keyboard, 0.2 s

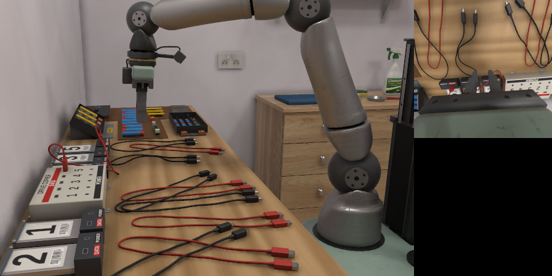R -157 205 1000, -6 100 -1, 19 0 -98, 24. Camera 335, 0 25 97, 100 0 0

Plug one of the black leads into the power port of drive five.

> d11 f9 w45 i1 l8
